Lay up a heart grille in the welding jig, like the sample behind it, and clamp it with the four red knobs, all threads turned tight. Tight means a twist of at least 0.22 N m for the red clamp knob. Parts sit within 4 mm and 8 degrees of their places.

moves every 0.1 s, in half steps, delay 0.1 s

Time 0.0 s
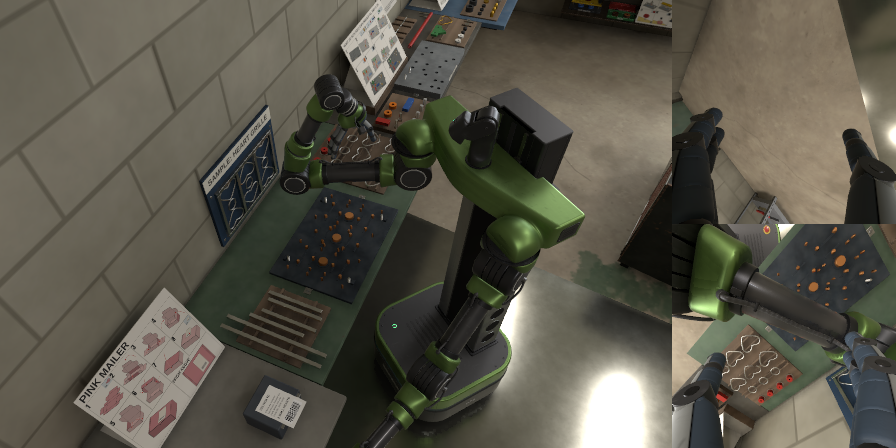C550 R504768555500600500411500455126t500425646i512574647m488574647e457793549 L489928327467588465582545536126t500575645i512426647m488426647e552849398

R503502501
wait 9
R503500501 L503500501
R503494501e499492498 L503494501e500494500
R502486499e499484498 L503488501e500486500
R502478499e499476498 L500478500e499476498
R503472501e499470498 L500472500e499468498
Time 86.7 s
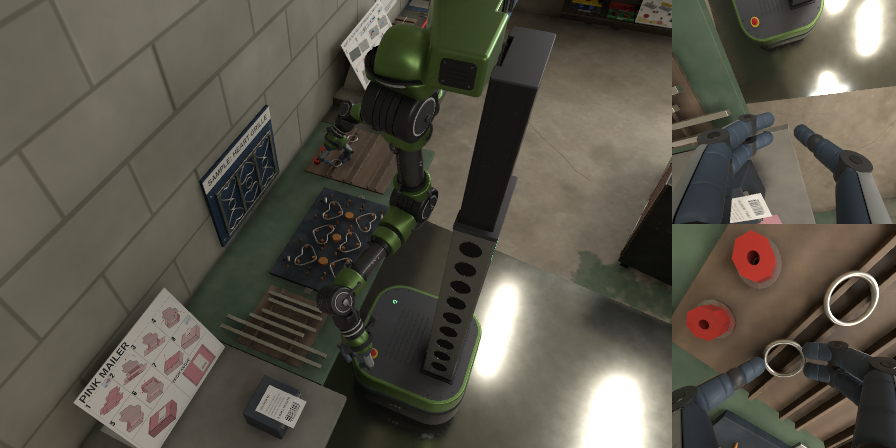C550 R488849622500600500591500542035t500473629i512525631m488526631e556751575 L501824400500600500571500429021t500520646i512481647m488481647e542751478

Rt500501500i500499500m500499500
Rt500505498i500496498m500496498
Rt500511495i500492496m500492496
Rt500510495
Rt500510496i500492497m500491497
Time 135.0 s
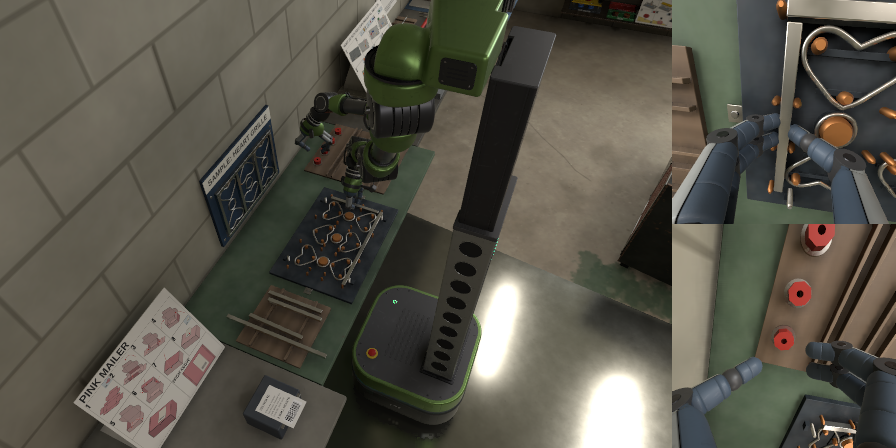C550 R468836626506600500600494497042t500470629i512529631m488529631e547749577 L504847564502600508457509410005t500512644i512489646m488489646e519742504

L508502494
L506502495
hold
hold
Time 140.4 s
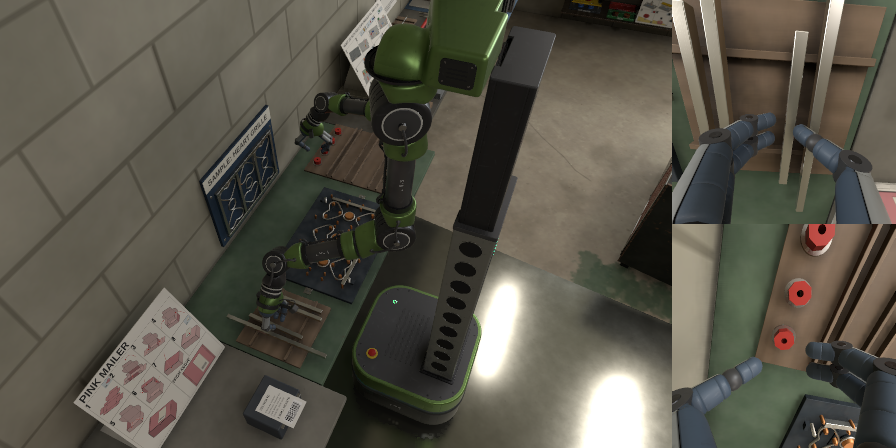C550 R468836626506600500600494497042t500470629i512529631m488529631e547749577 L441843442500600500455500411019t500519645i512483647m488483647e528754458

L504506505
L506502508
L506500508
Lt500499500
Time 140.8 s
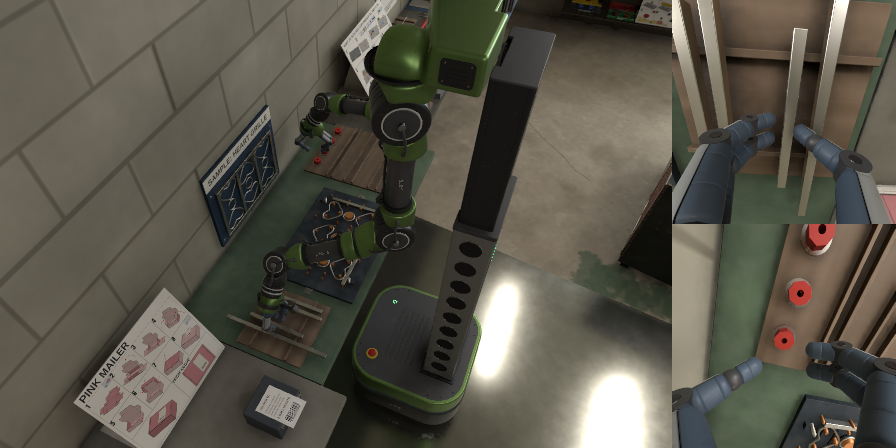C550 R468836626506600500600494497042t500470629i512529631m488529631e547749577 L441844443500600500455500411019t500519645i512483647m488483647e528754458

L500500500
L499500494507500497500
L498502490513500494500
L498506490513498494500
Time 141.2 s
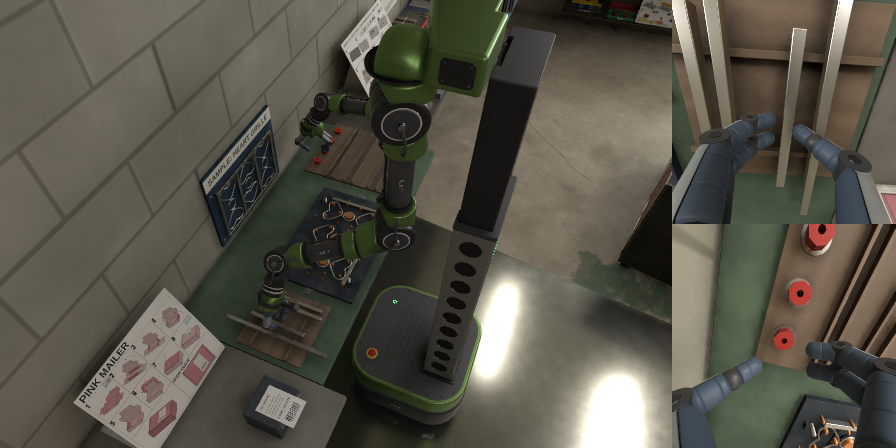C550 R468836626506600500600494497042t500470629i512529631m488529631e547749577 L441844443501600501455501411018t500518645i512483647m488483647e528754458

L497510495509500496500t500496500i500504500m500504500
L498512496t500495500i500505500m500505500
L499510498i500505500m500505500
Lt500495500i500505500m500505500
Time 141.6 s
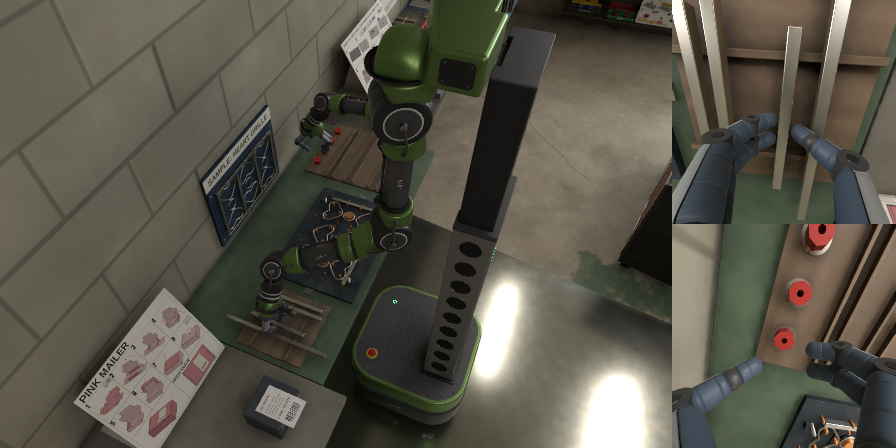C550 R468836626506600500600494497042t500470629i512529631m488529631e547749577 L441845442504600507455508411013t500515645i512485647m488485647e526754458

Lt500500501i500505500m500502500
Lt500495498i500504498m500504498
Lt500486493i500510495m500511495
Lt500477488i500516492m500517492
Lt500476486i500518491m500519491
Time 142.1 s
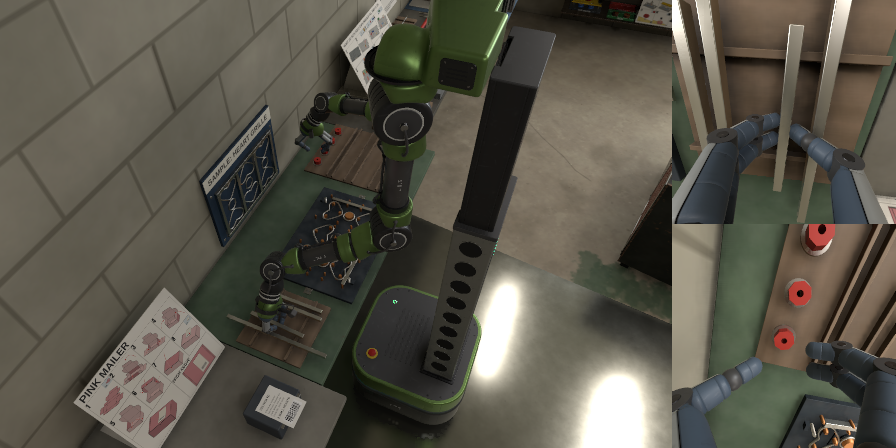C550 R468836626506600500600494497042t500470629i512529631m488529631e547749577 L441846442504600507455508411007t500513645i512488646m488488646e525754458

Lt500477487i500519491
Lt500478488
hold
L502500499
L502492499
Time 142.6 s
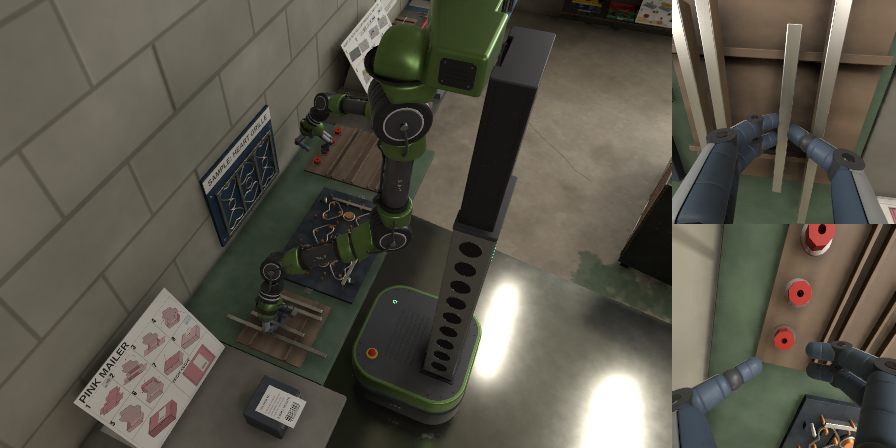C550 R468836626506600500600494497042t500470629i512529631m488529631e547749577 L441846442504600507455508411006t500511644i512488646m488488646e525754458

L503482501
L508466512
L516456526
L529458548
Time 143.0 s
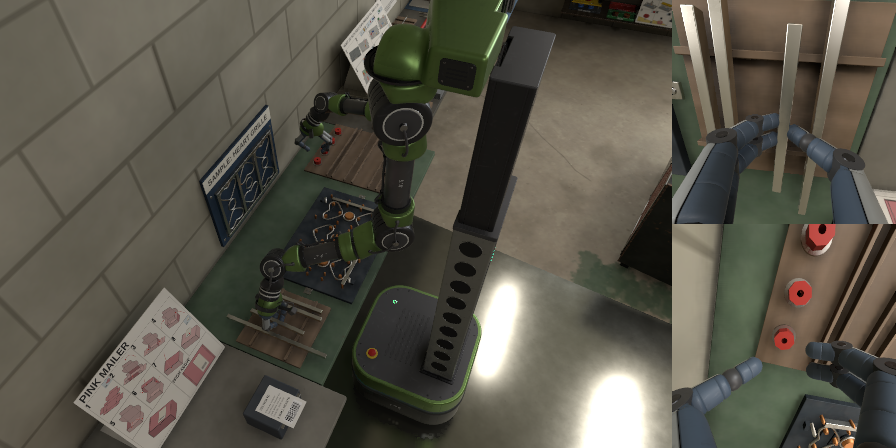C550 R468836626506600500600494497042t500470629i512529631m488529631e547749577 L441842443504600507455508411006t500511644i512488646m488488646e527754458

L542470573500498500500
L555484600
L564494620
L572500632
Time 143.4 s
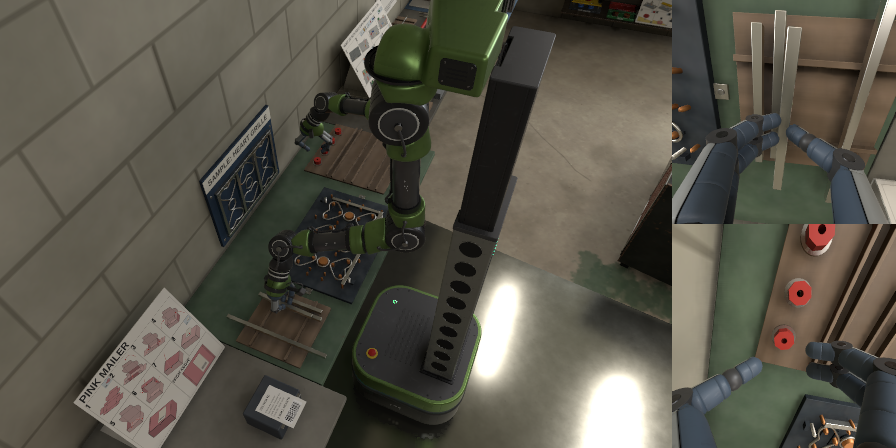C550 R468836626506600500600494497042t500470629i512529631m488529631e547749577 L449837457503600507456507411000t500504641i512494644m488494644e535754457

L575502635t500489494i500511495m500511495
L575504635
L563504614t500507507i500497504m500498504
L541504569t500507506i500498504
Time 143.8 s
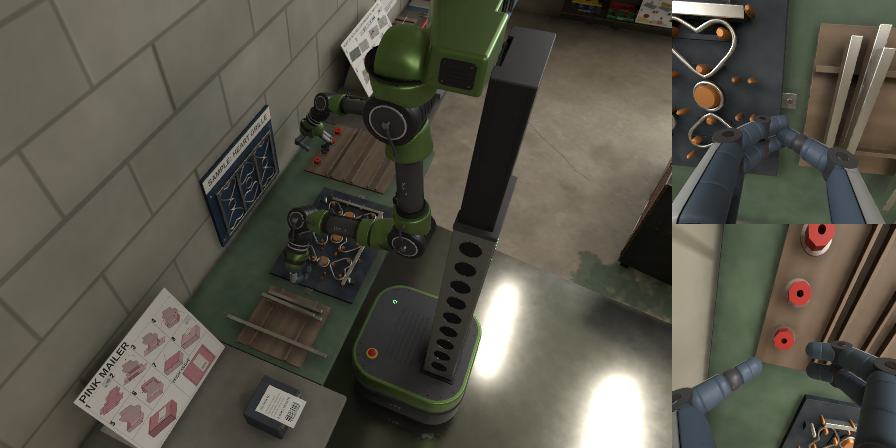C550 R468836626506600500600494497042t500470629i512529631m488529631e547749577 L461837480503600506456507411000t500501640i512497643m488497643e538753451

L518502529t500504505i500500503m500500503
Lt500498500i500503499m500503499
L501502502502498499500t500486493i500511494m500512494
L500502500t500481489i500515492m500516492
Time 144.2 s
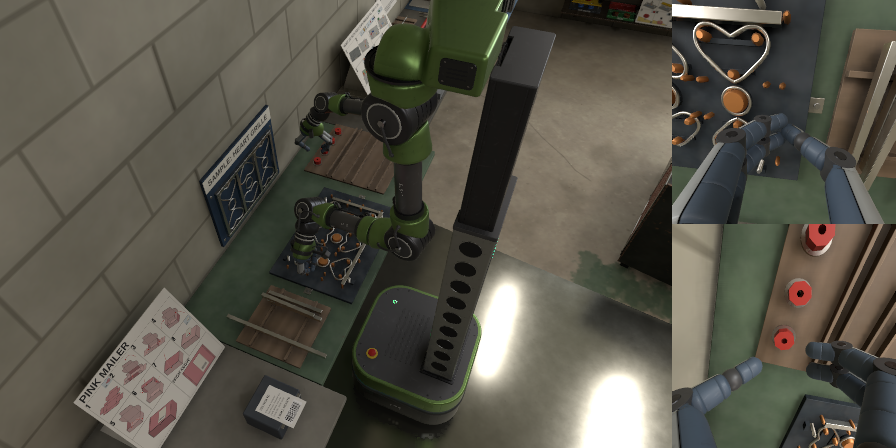C550 R468836626506600500600494497042t500470629i512529631m488529631e547749577 L465837486503600507456508411000t500505645i512496646m488496646e537753450

Lt500487493i500511495m500512495
Lt500493497i500506498m500507497
L498498492t500498498i500502498m500502498
L494492483t500507500i500493500m500493500
L483492464t500516501i500485501m500485501
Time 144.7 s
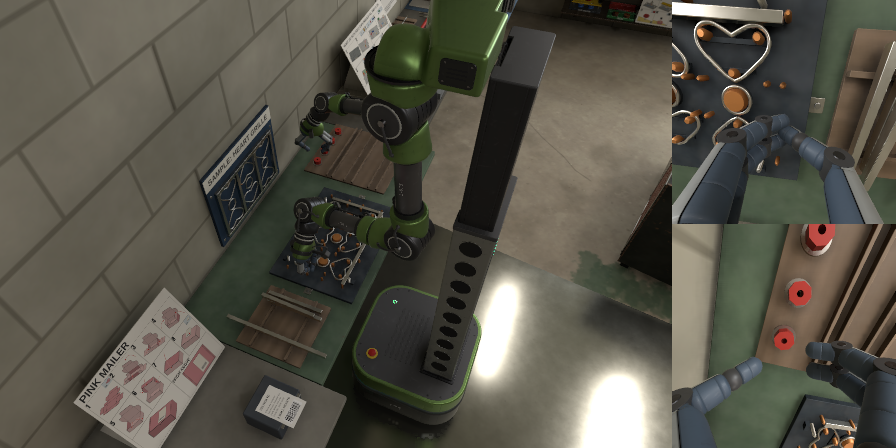C550 R468836626506600500600494497042t500470629i512529631m488529631e547749577 L464837486503600507457508410000t500503644i512497646m488497646e537753450

L471496443t500517502i500484502m500484502
L457500416m500488501
L446500397500502500500
L445500395i500498500
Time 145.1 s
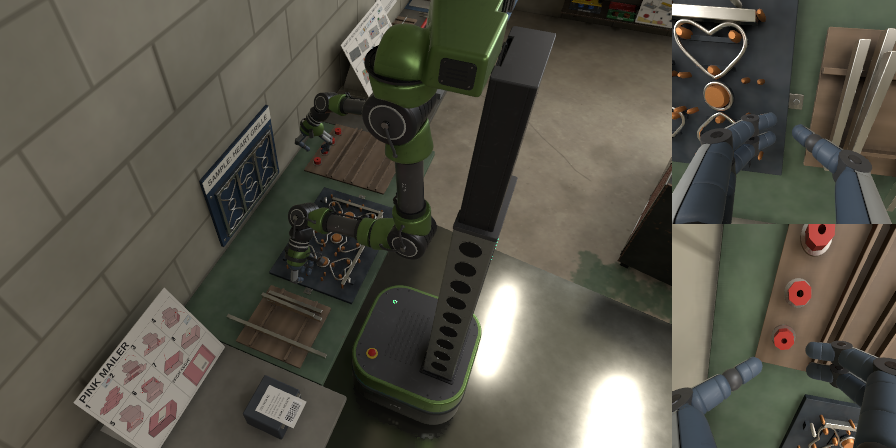C550 R468836626506600500600494497042t500470629i512529631m488529631e547749577 L460836478504600507457508410019t500519645i512482647m488483647e539753451

L451502404t500500501
L464502426t500499500
L477502449t500499500
L487504473
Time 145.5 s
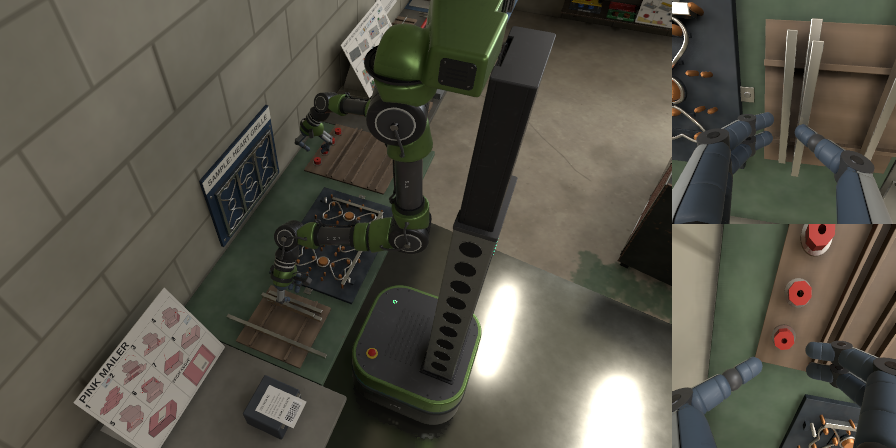C550 R468836626506600500600494497042t500470629i512529631m488529631e547749577 L451836461504600508456509411023t500521646i512481647m488481647e537754456

L494508487
L498508496
hold
hold
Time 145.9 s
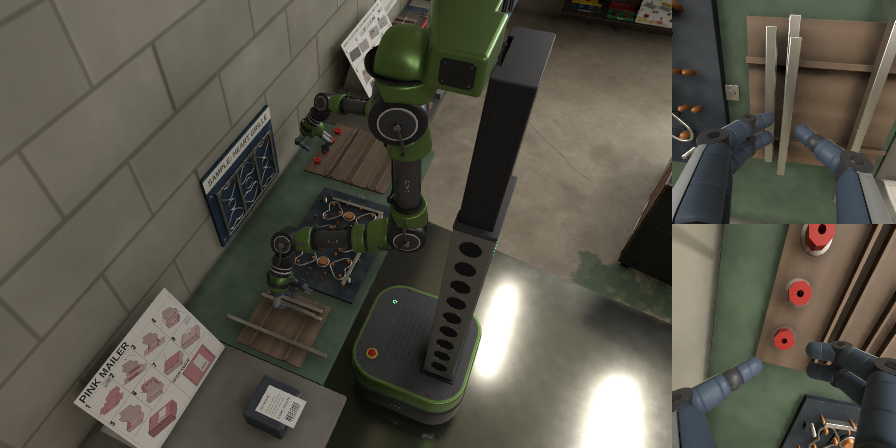C550 R468836626506600500600494497042t500470629i512529631m488529631e547749577 L449836457504600507456508411022t500520645i512480647m488480647e536754456

L502502499
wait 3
L502508499
L500516500
L500524500
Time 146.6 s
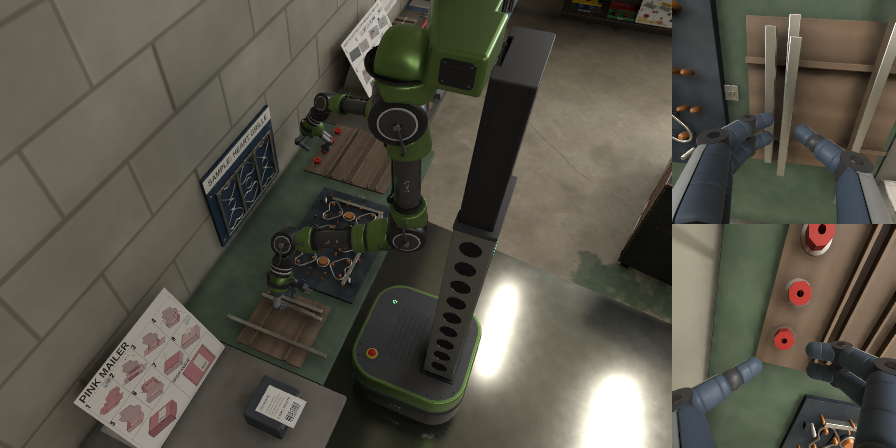C550 R468836626506600500600494497042t500470629i512529631m488529631e547749577 L449837457504600507456508411022t500520645i512480647m488480647e536754456

L500526500
L502526499
L499522498t500496500i500505500m500504500
L499516498501500502500t500495500i500506500m500505500
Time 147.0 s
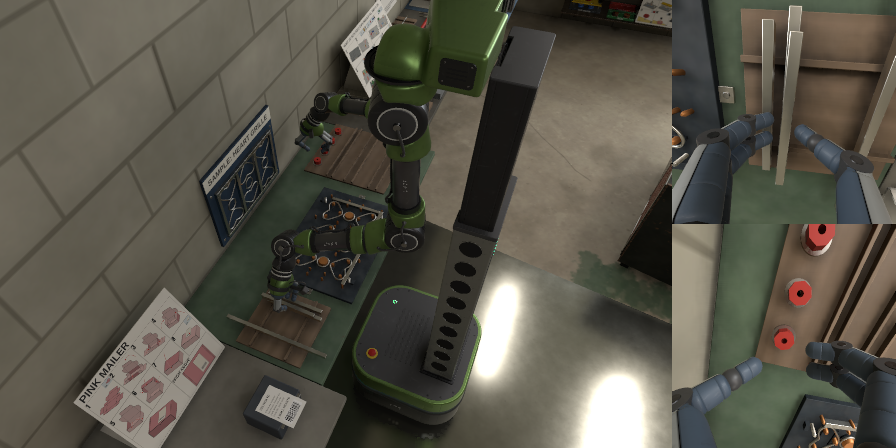C550 R468836626506600500600494497042t500470629i512529631m488529631e547749577 L449841458504600507456508411022t500520645i512480647m488480647e535754457

L502510499t500495500m500505500
Lt500495500i500506500m500505500
L502504499t500495500i500506500m500505500
Lt500495500i500506500m500505500
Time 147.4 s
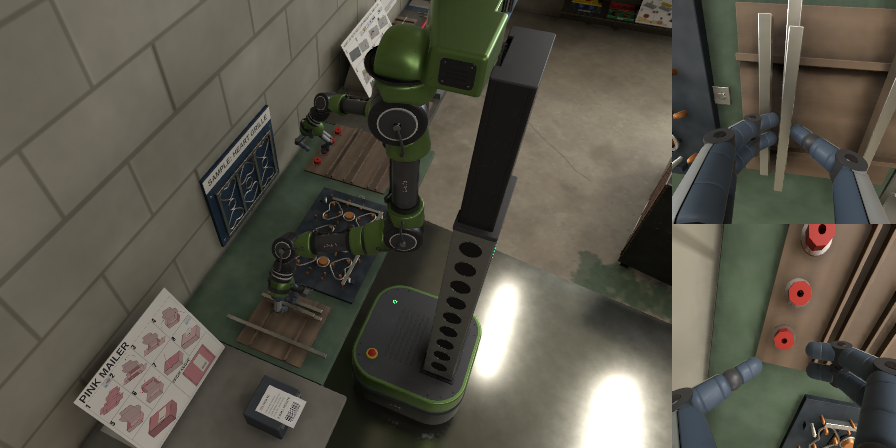C550 R468836626506600500600494497042t500470629i512529631m488529631e547749577 L449843458503600508456508411012t500515645i512486647m488486647e534754457

Lt500501500i500501500m500503500
Lt500491496i500509496m500507497
Lt500481490i500516492m500514493
Lt500474486i500521490m500519491
Li500520490m500518491
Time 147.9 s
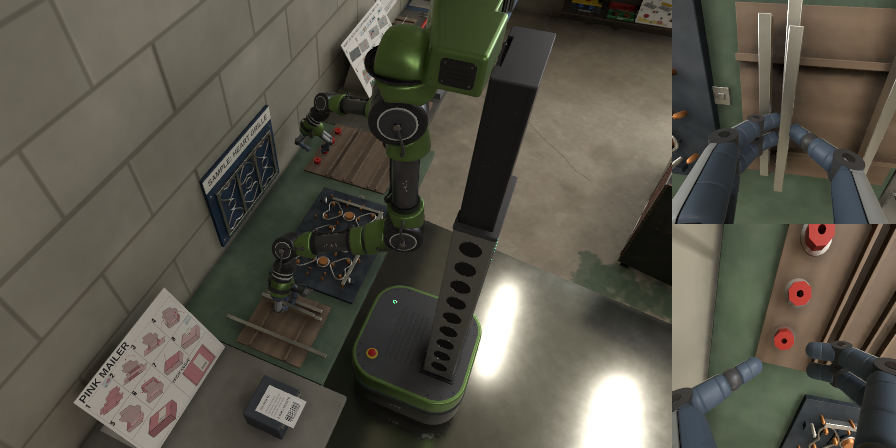C550 R468836626506600500600494497042t500470629i512529631m488529631e547749577 L449843458503600508456508411007t500513645i512489647m488489647e534754457

Lt500477487
L502500499
L502492499t500477488
L503484501
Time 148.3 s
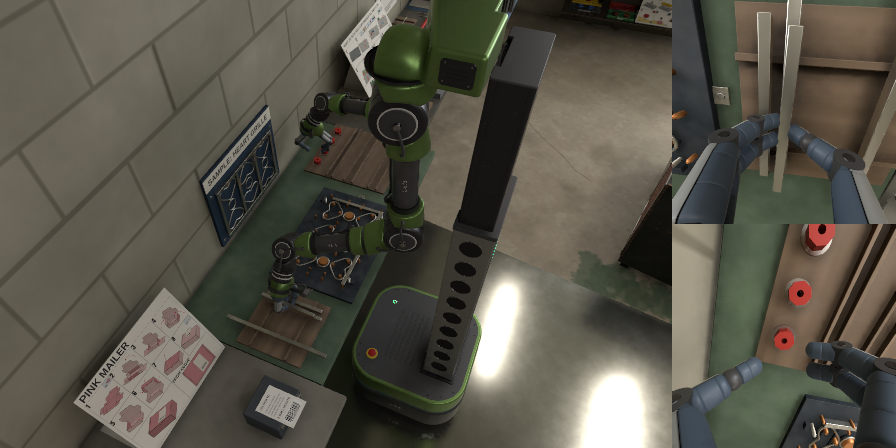C550 R468836626506600500600494497042t500470629i512529631m488529631e547749577 L449843457503600508456508411005t500512644i512489647m488489646e534754457

L508474512
L516470526
L529474548
L542484571
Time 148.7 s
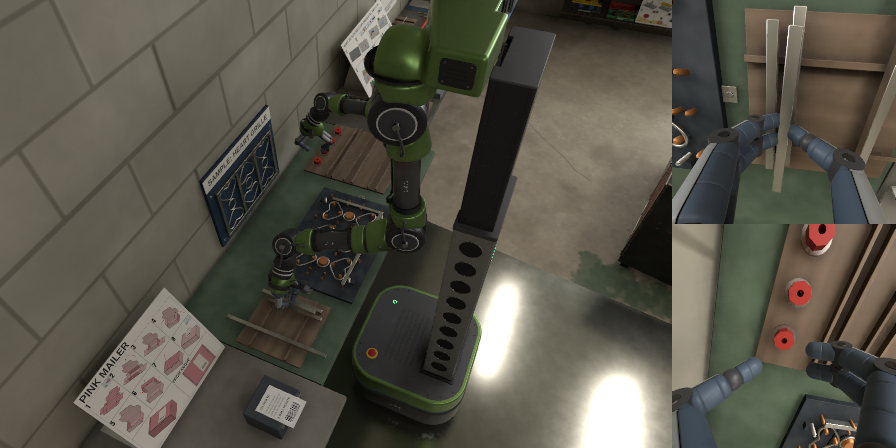C550 R468836626506600500600494497042t500470629i512529631m488529631e547749577 L450839459503600508456508411005t500512644i512489647m488489646e536754456

L554494598
L563498617
L569502627
L573502629502498499500
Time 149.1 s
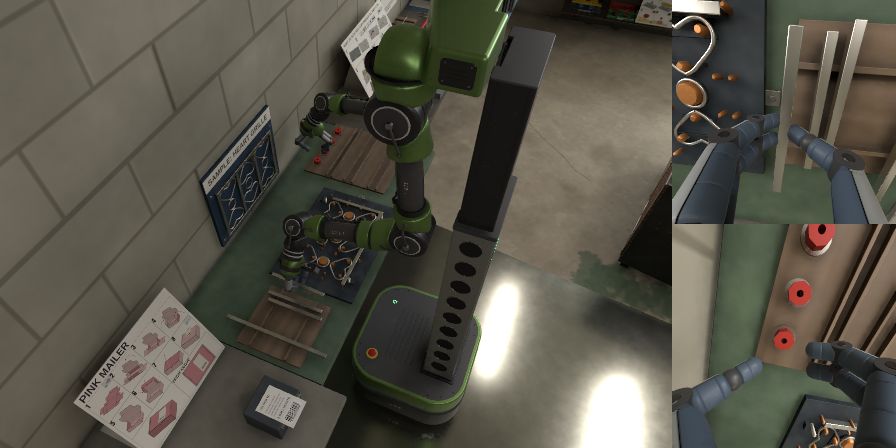C550 R468836626506600500600494497042t500470629i512529631m488529631e547749577 L458837475503600507456508411005t500512644i512489647m488489646e539753452

L574502631
L575502633
L575502633
L573502634501498497500
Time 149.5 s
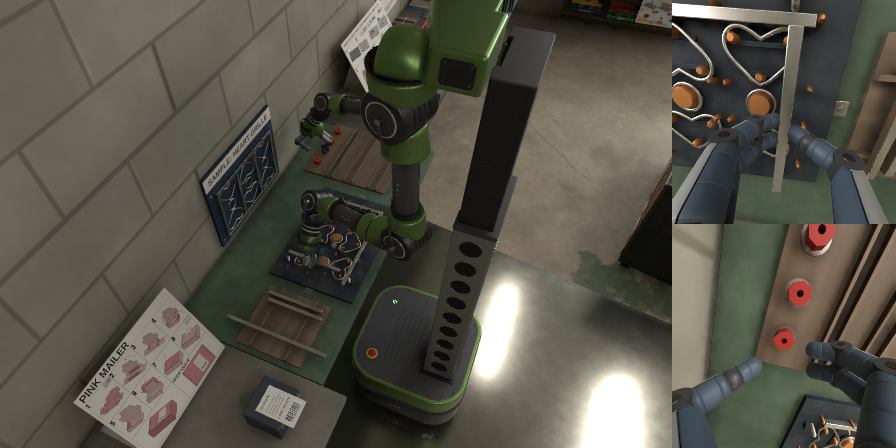C550 R468836626506600500600494497042t500470629i512529631m488529631e547749577 L470837497502600507456507410005t500512644i512489647m488489646e533754450

L573500634
L572500632
L568502623
L562504610
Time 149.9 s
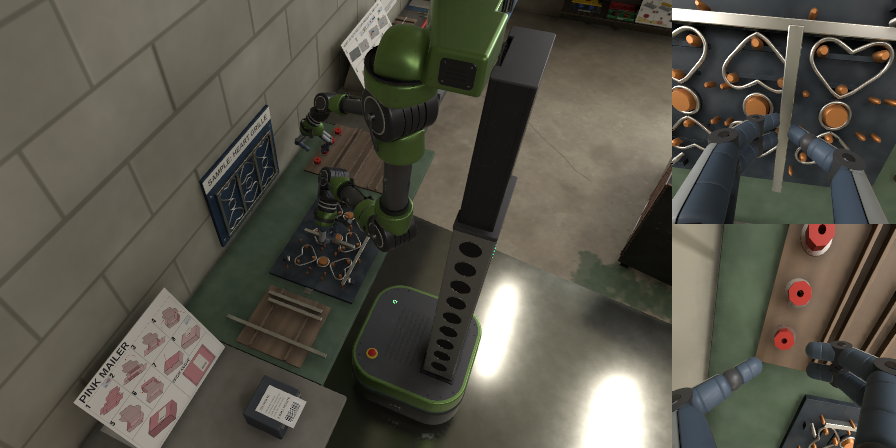C550 R468836626506600500600494497042t500470629i512529631m488529631e547749577 L483837520502600507457507410005t500512644i512489647m488489646e525754459

L548516586
L535526561
L520530535t500478489i500521490m500519491
L510526517
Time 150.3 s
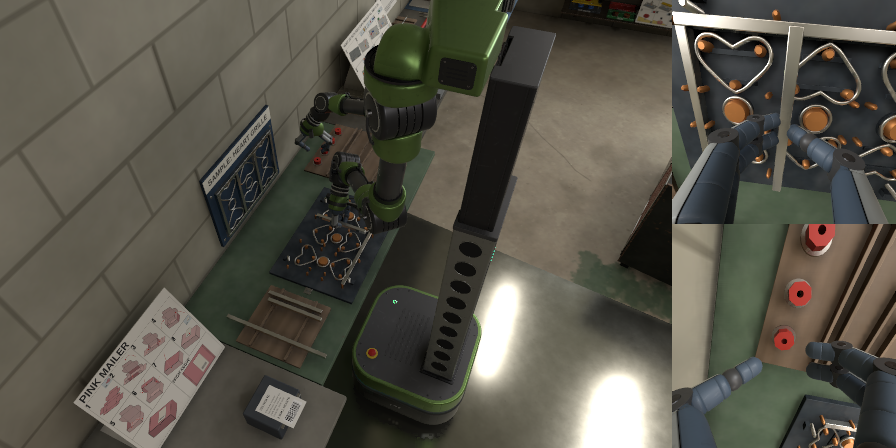C550 R468836626506600500600494497042t500470629i512529631m488529631e547749577 L492839537503600507457507410005t500511644i512489647m488488646e522753471

L504516505
hold
hold
hold
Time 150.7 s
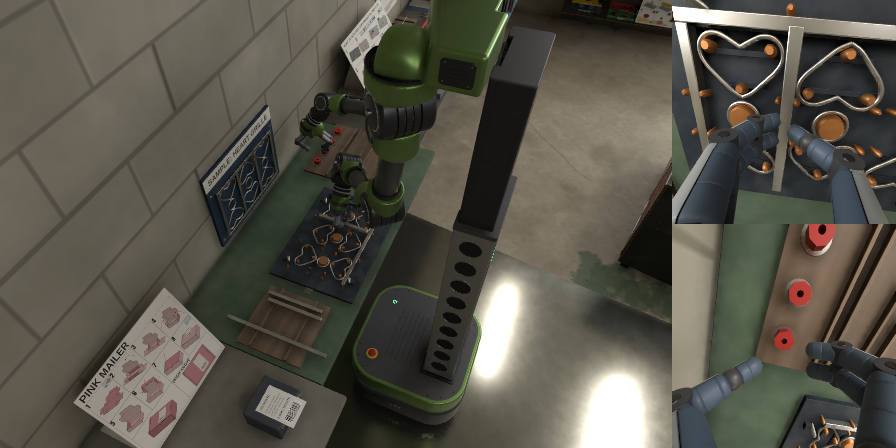C550 R468836626506600500600494497042t500470629i512529631m488529631e547749577 L493843539503600507457508410005t500512644i512489647m488489646e521753474

L496504502501498497500
L495508503501496497500
L493512503501494497500
L496516500499496498500
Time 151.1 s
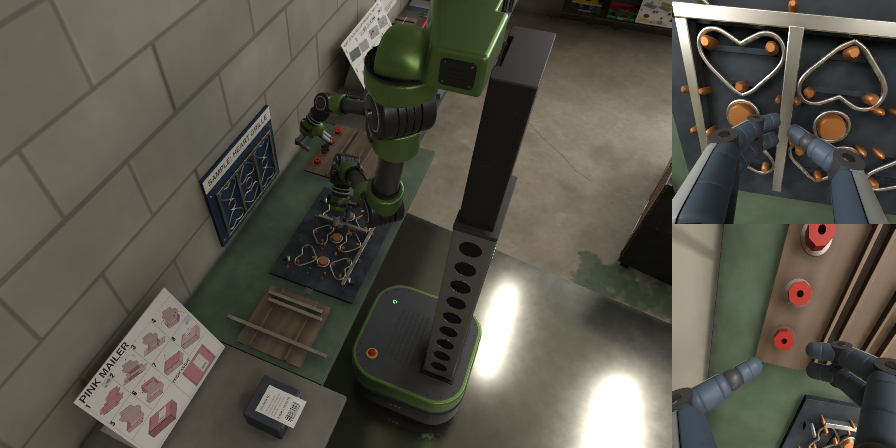C550 R468836626506600500600494497042t500470629i512529631m488529631e547749577 L493843539504600508459509409005t500512644i512489647m488489646e521753475

L499518498
L501518497
L502514499
L500510500
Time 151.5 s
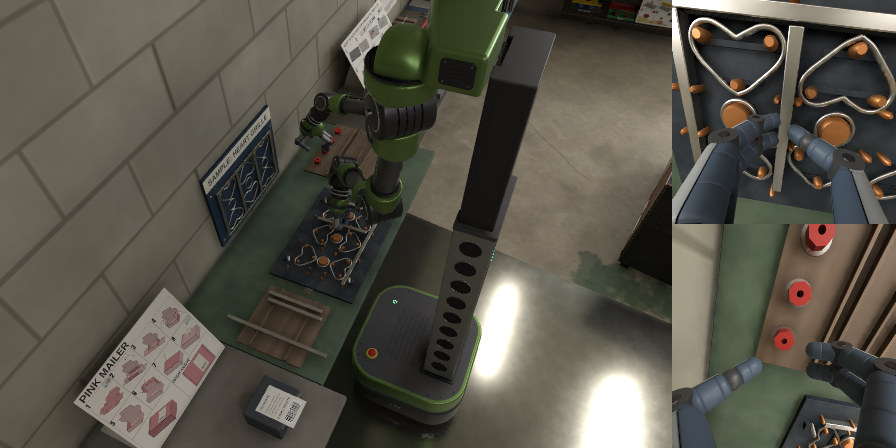C550 R468836626506600500600494497042t500470629i512529631m488529631e547749577 L492846539505600507460509409005t500512644i512489647m488489646e520752477

L504506498
L507502497
L511502495
L510502493t500479489i500521489m500520490
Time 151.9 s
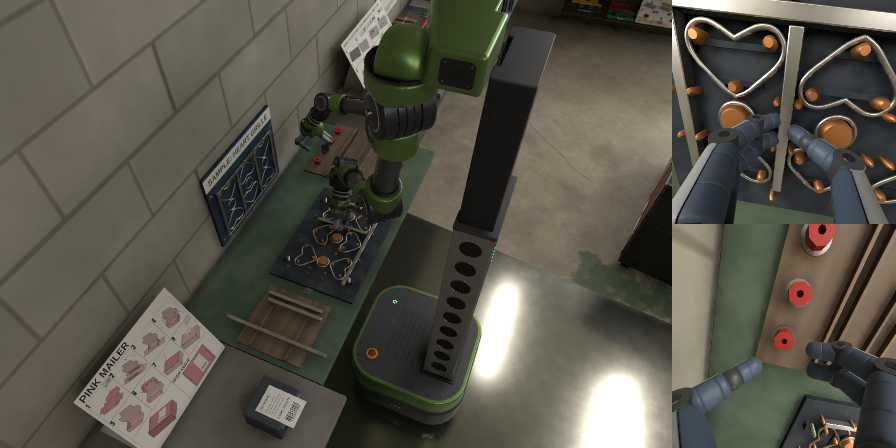C550 R468836626506600500600494497042t500470629i512529631m488529631e547749577 L493847539505600507460509409005t500512644i512489647m488489646e520752477

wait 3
Lt500489496i500511496m500510496
L504504498t500501500i500501500m500501500
Lt500502500i500499500m500499500
Lt500503500i500498500m500498500
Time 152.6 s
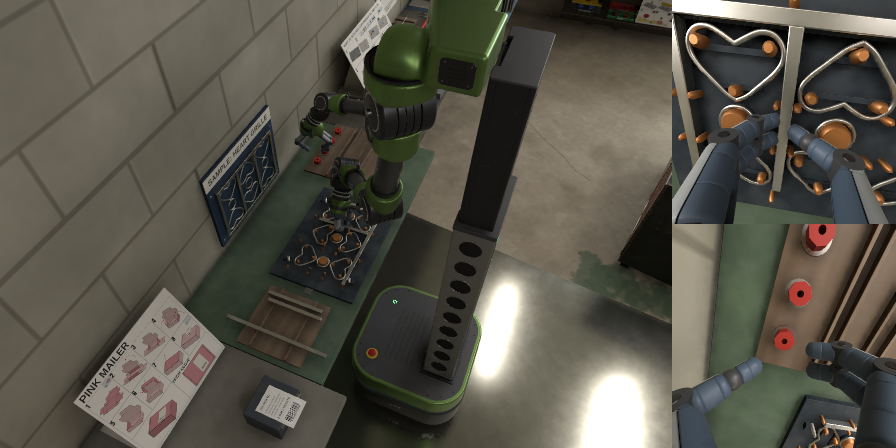C550 R468836626506600500600494497042t500470629i512529631m488529631e547749577 L493847539505600507460509409008t500513645i512488647m488488647e520752476

L503504497t500503500i500496499m500496499
Lt500503500
Lt500504501
Lm500499500
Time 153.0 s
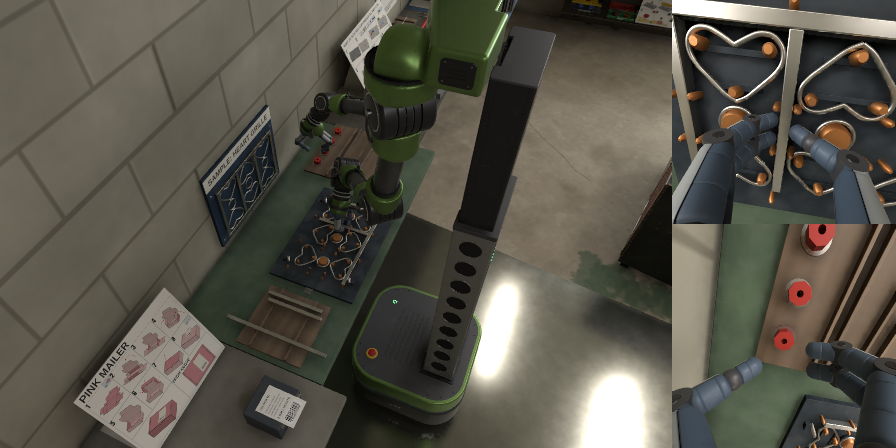C550 R468836626506600500600494497042t500470629i512529631m488529631e547749577 L494847539505600507460509409013t500515644i512485647m488484646e520752476

Lt500504501
L501502497
L501498497t500504501
L501490497
L500478496t500506501i500497500m500498500
L496462491t500502500
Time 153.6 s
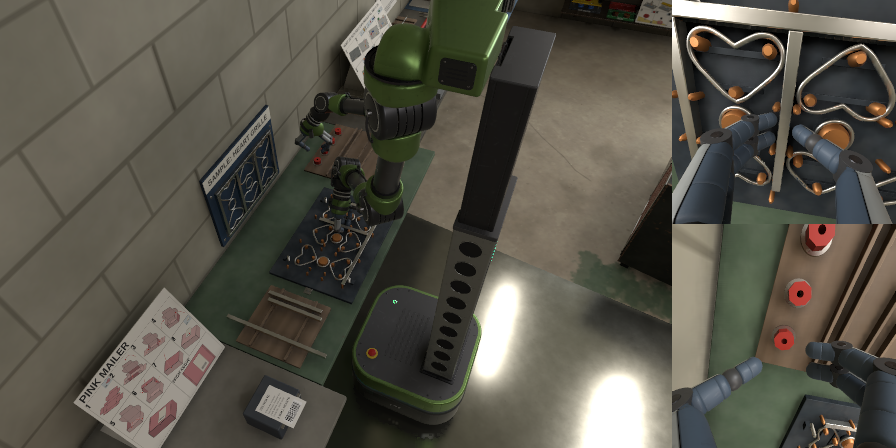C550 R468836626506600500600494497042t500470629i512529631m488529631e547749577 L494846538505600507460509409017t500518645i512484646m488484646e520752476

L488460475
L479464455t500499500
L466478426
L453490403
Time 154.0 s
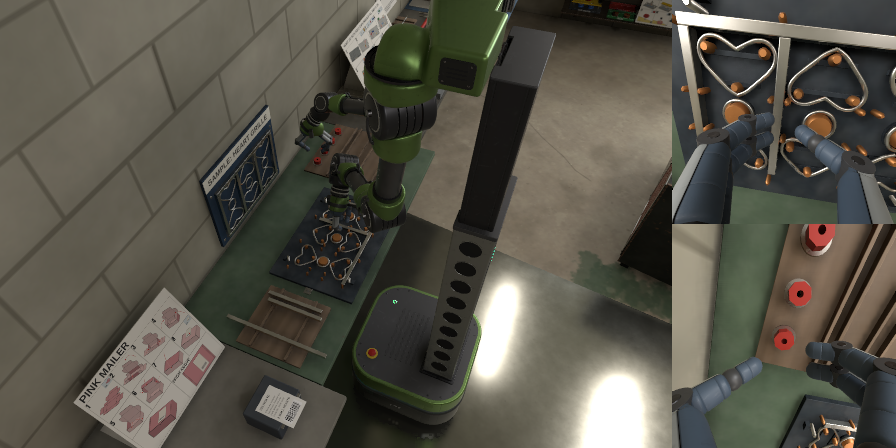C550 R468836626506600500600494497042t500470629i512529631m488529631e547749577 L492840535505600507460509409022t500521645i512481647m488482646e522753470

L442498384501500502500
L437502373
L434502367
L436502366
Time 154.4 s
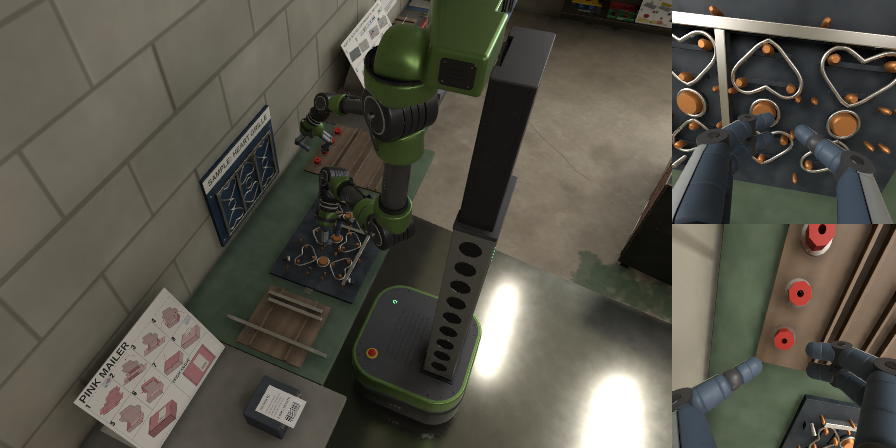C550 R468836626506600500600494497042t500470629i512529631m488529631e547749577 L482838516505600508460509409022t500520645i512481647m488482646e526754457

L434502365499502503500
L434504365
L434504365
L434502365
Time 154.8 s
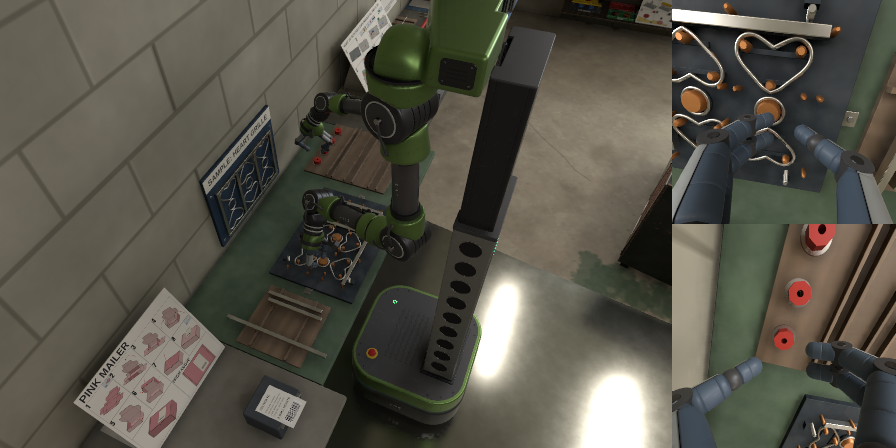C550 R468836626506600500600494497042t500470629i512529631m488529631e547749577 L470838493505600508459510409022t500520645i512481647m488482646e535753450

L439502372497500503500
L442502384
L451502404
L462502427499500503500
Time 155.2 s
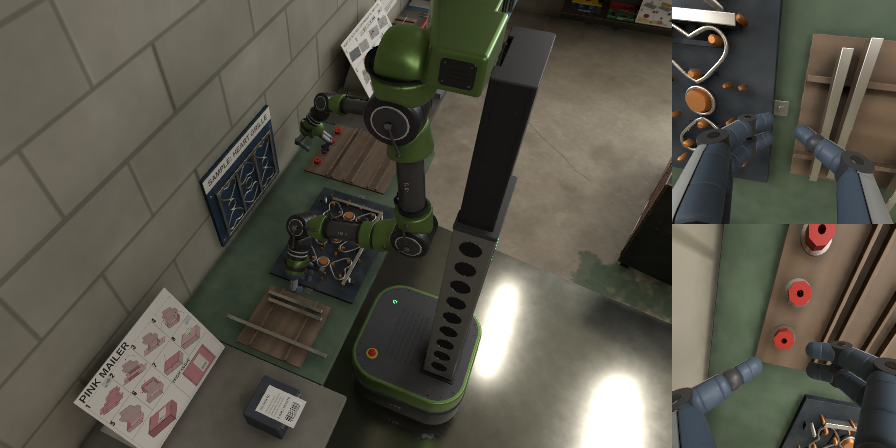C550 R468836626506600500600494497042t500470629i512529631m488529631e547749577 L460838471505600508459510409022t500520645i512481647m488482646e540753452

L476506452
L488510475499500503500
L496512491
L499508498
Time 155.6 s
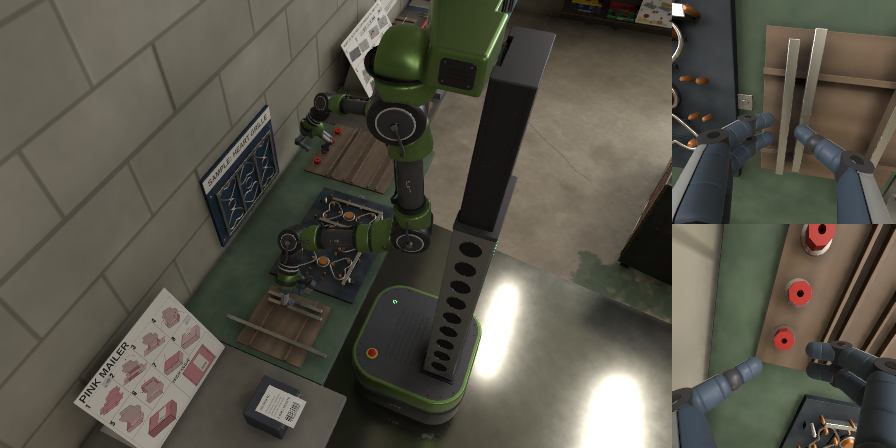C550 R468836626506600500600494497042t500470629i512529631m488529631e547749577 L454839461504600508459509409022t500520645i512481647m488482646e539753455

hold
hold
L504502509495500503500
L508502516489502505500
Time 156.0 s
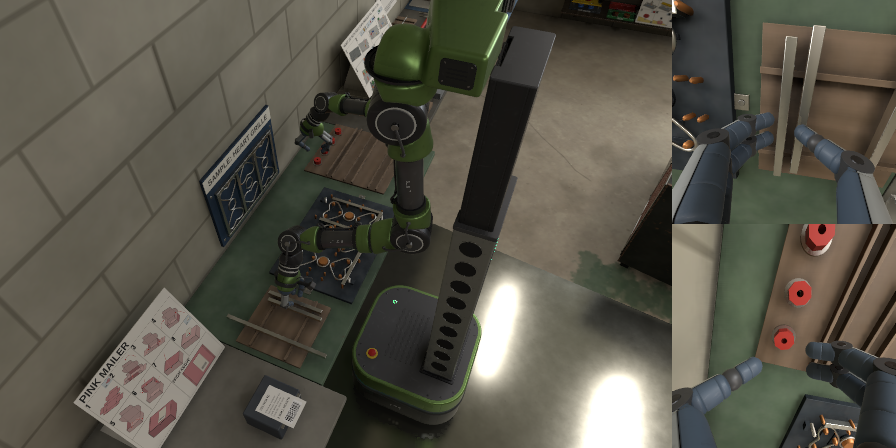C550 R468836626506600500600494497042t500470629i512529631m488529631e547749577 L454840461503600508459509409022t500520645i512481647m488482646e538753455

L509508520487502506500
L508514516489502505500
L506520508
L502520504
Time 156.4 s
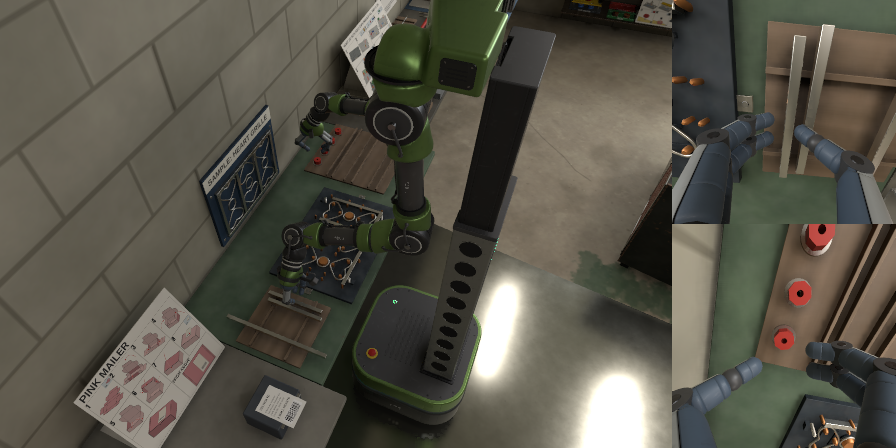C550 R468836626506600500600494497042t500470629i512529631m488529631e547749577 L455841464500600501458501409022t500520645i512481647m488482646e538753454

L502518499
L500512500
L501506502
L503504503
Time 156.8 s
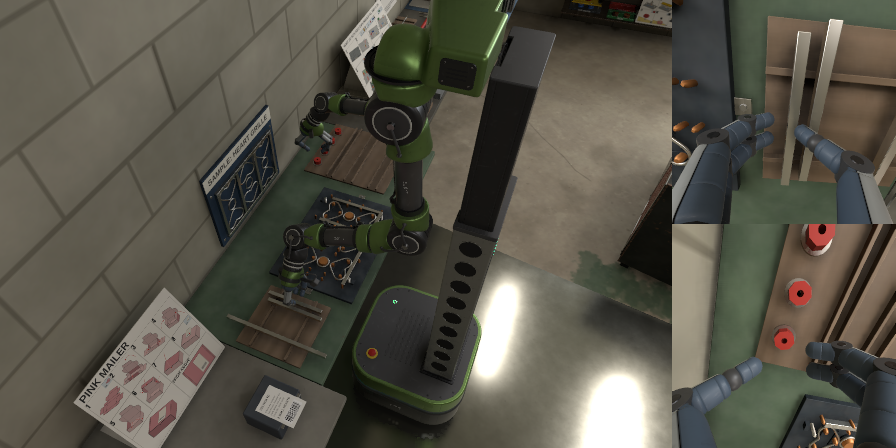C550 R468836626506600500600494497042t500470629i512529631m488529631e547749577 L455844464500600500458500409022t500520645i512481647m488482646e537753454

L505504506t500500501
L506504508
L506502508
L506502508500500500500
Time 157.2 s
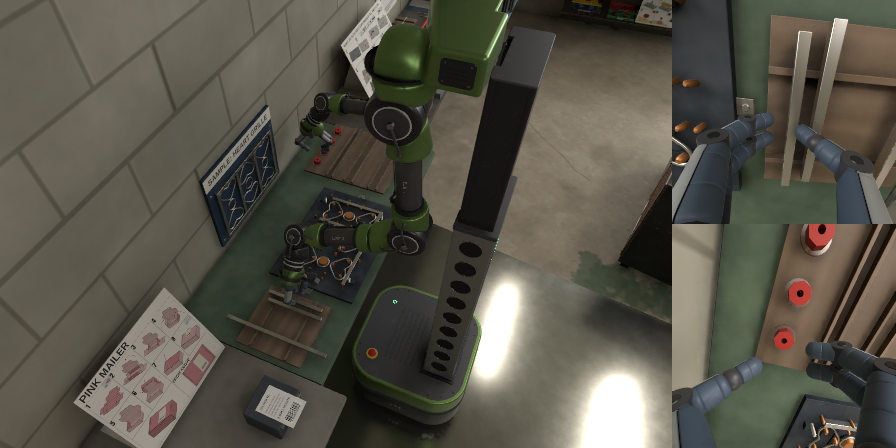C550 R468836626506600500600494497042t500470629i512529631m488529631e547749577 L455844465500600500458500409022t500521646i512481647m488482646e537753454

L504502505t500499500
L502502499
L499502494505500497500
L497502488511500495500
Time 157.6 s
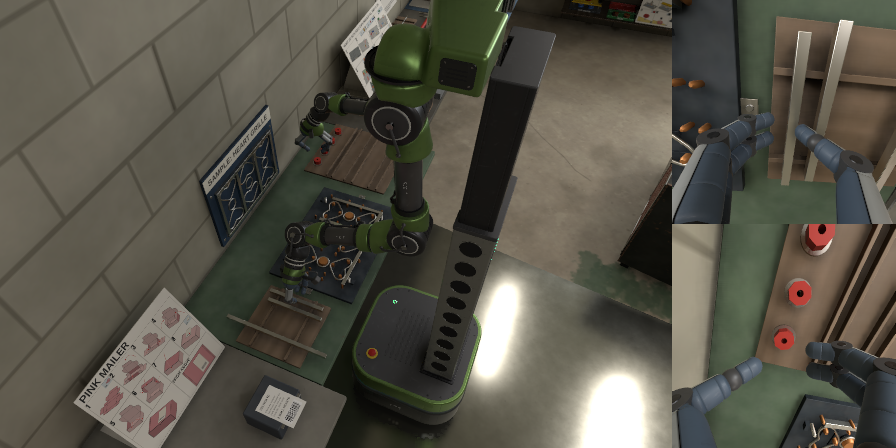C550 R468836626506600500600494497042t500470629i512529631m488529631e547749577 L456844466500600500458500409022t500521646i512481647m488482646e537753454

L495502489513500494500t500499499
L496504491511500495500
L497508495
L500512496t500496500i500504500m500503500
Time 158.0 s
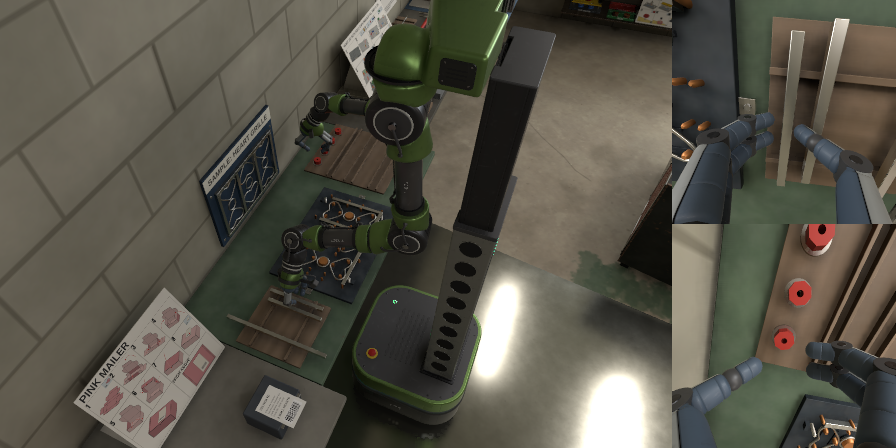C550 R468836626506600500600494497042t500470629i512529631m488529631e547749577 L455844464503600506458507410021t500519645i512481647m488482646e537754455

L502514499i500505500m500504500
L502512499
L500508500t500496500i500505500m500504500
Lt500501500i500505500m500504500
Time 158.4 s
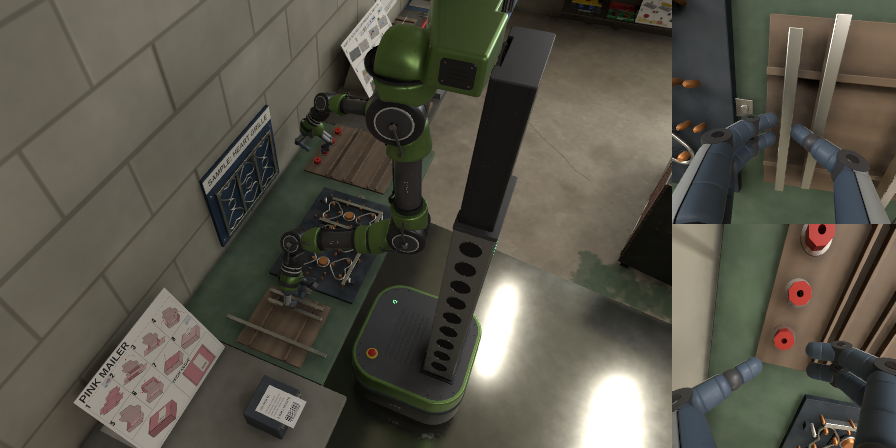C550 R468836626506600500600494497042t500470629i512529631m488529631e547749577 L455846464504600507458508410014t500516645i512485647m488485646e536754455

Li500505500m500504500
Li500501500m500504500
Lm500504500
Lm500504500
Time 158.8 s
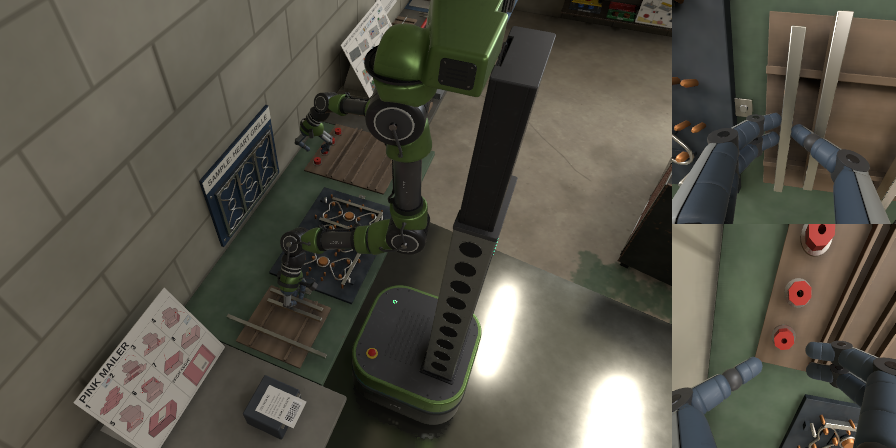C550 R468836626506600500600494497042t500470629i512529631m488529631e547749577 L455846464503600507458508410011t500517645i512489647m488489646e536754455

Lt500496499i500505499m500503499
Lt500486494i500512495m500509495
Lt500477489i500518492m500515492
L502502499t500477488i500518491m500517491
